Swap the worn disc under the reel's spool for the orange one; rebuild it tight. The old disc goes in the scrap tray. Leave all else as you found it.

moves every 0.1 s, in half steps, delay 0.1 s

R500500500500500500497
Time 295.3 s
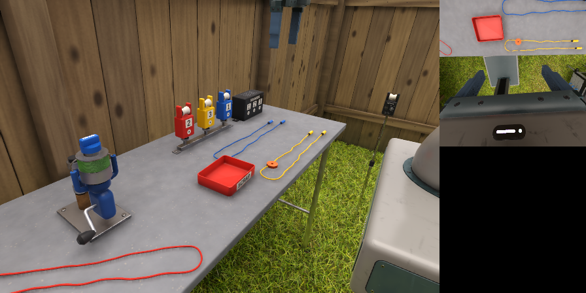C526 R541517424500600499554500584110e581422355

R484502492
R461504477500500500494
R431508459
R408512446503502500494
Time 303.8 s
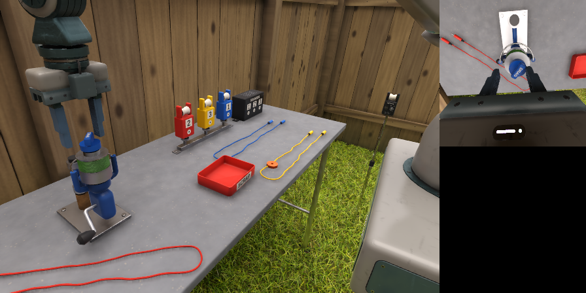C526 R441553360500600500559500581050e521458346

hold
hold
R500498500
hold
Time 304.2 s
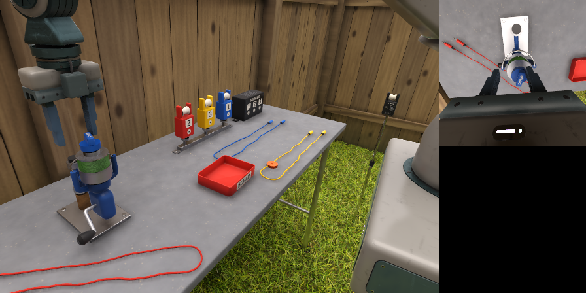C526 R439553361500600500559500581050e519462347

R501500502
R511502509
R522502516
R526506508
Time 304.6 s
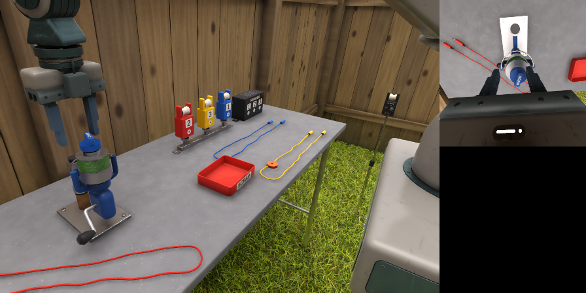C526 R440553362500600500559500581050e519461347

R524512495
R515516489
R506514495
R502508499
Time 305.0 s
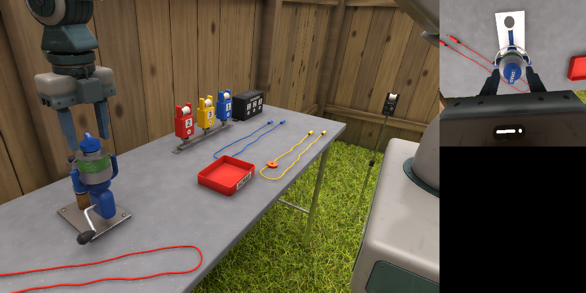C526 R444556362500600500559500581050e521458347

R500504500500502500460
R500502500500502500460
R501500502500500500466
hold
R501500502500492500500
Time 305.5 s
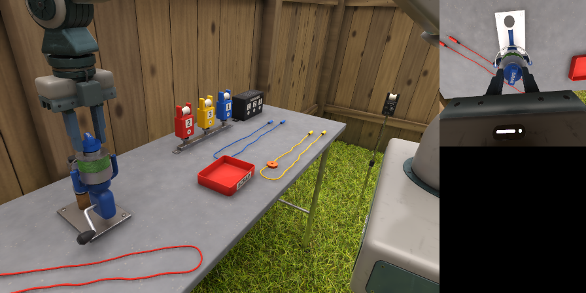C526 R444557362500600500559500581034e521459347

R501500502500458500500
R501500502499420498500
R501500502499398498500
R501502502502394499500
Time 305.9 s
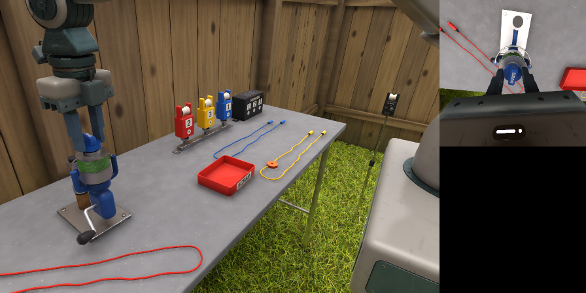C526 R444556362500600500534500594034e521459350

R501502502502394499500
R501502502502394499500
R501502502500394500500
R501502502502394499500e504504522
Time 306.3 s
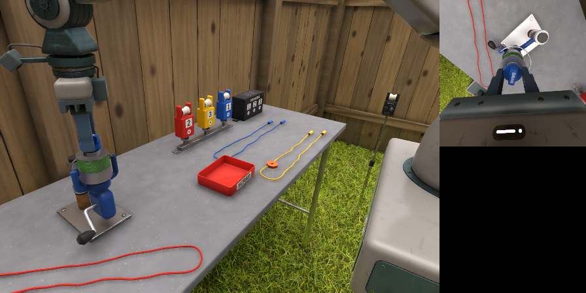C526 R444556362500600500459500591034e522459356

R502500503502394499500
R502500503502394499500
R502498503500396500500
R502496503502400499500
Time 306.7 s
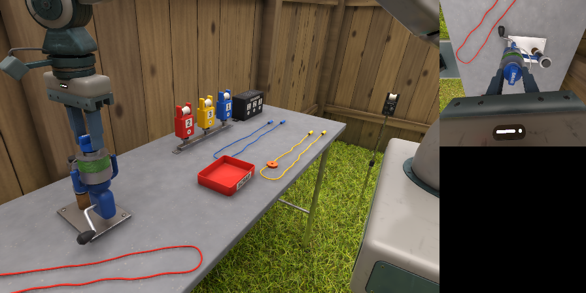C526 R444556362500600500408500538034e523460361

R501496502502418499500
R501496502502442499500
R501498502500462500500
R501498502500474500500
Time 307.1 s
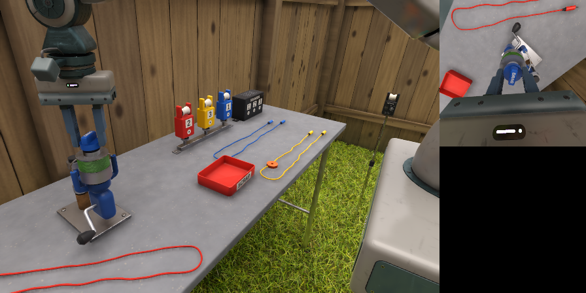C526 R444556362500600500402500480034e524462365

R501500502500486500500
hold
hold
R501486502
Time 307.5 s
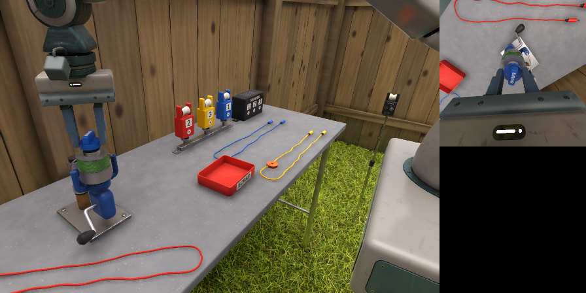C526 R444555362500600500405500468034e524462367

R504472502
R522472503500506500500
R545484504500512500500
R571498510500524500500
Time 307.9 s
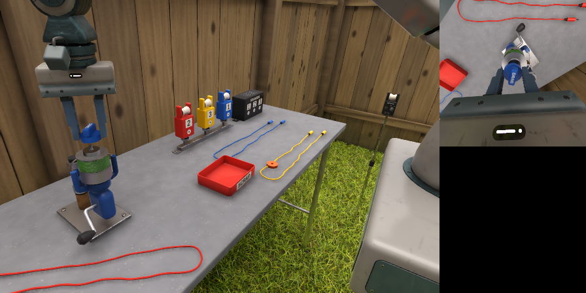C526 R446552362500600500405500469034e526459366

R594512513499536498500
R607532514499548498500
R609550514500556500500
R599568514500560500500
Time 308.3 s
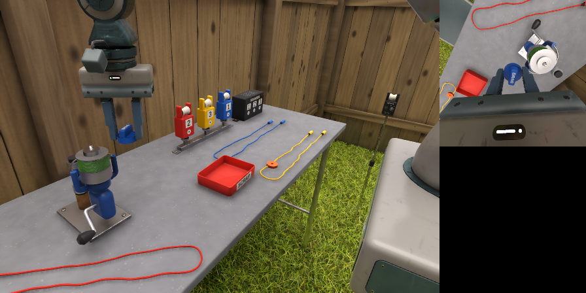C526 R463554365500600500400500493034e537448367

R587582511500558500500
R563598508500554500500
R541610505500546500500
R520616503500532500500
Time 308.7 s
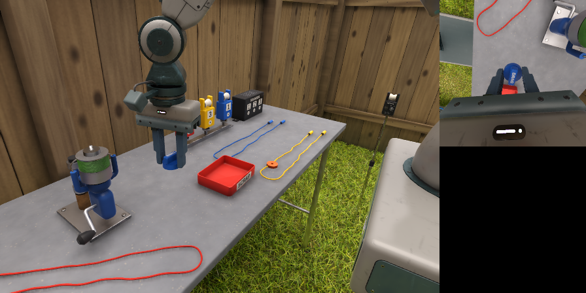C526 R481571367500600500406500534034e539446366

R507614502500518500500
R501598502500508500500
R500578500
R500554500
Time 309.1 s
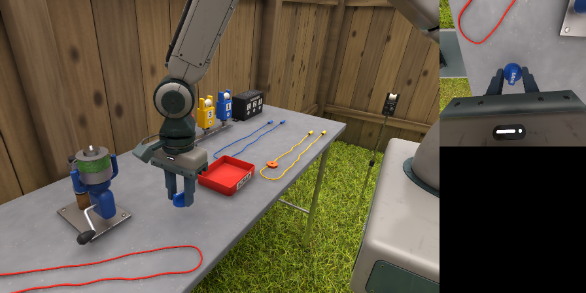C526 R484594367500600500413500549034e527459366

R500536500
R500518500
hold
hold
